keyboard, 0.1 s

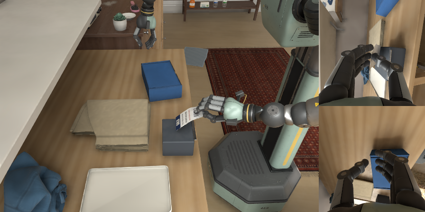R -83 557 1161, -14 99 -2, 97 14 19, 15, tips 0 -17 145, 23 16 147, 0 16 146, -23 16 147. L 139 577 677, -86 27 43, 30 95 0, 0, tips 0 8 144, 23 -5 146, 0 -7 146, -23 -11 146. Base. Camera 721, -1 64 77, 100 1 0

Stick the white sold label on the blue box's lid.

L> a4 r7 w14
